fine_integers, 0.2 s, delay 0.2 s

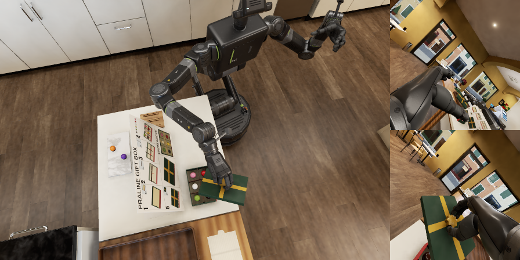R 666 -452 1050, 44 -16 -88, 90 9 43, 29, tips 16 24 125, 24 69 125, 6 68 125, -10 42 56, -22 41 51. L 359 225 1232, 9 -99 6, -96 -10 -25, 96, tips 15 12 123, 21 -106 124, 4 -106 125, -13 -107 122, -28 -104 102. Base. Camera 799 -612 1940, -40 17 -90, 46 89 -4
66647,-45220,105030,18464,19449,2739,2945,1616,2422,12469,2365,6947,12535,636,6786,12526,-988,4243,5611,-2208,4147,5113,35868,22513,123227,11139,-13140,14849,9600,1502,1199,12308,2111,-10567,12423,397,-10621,12530,-1256,-10689,12155,-2815,-10438,10222,0,0,0

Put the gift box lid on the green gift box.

65542,-48708,102273,22222,16879,2790,1456,1617,4322,11969,2295,6045,12331,616,5926,12244,-1002,4189,5663,-2147,4072,5178,35810,22491,123187,11124,-13160,14876,9600,1500,1195,12310,2112,-10562,12425,397,-10616,12531,-1257,-10691,12154,-2815,-10435,10223,8,4,1
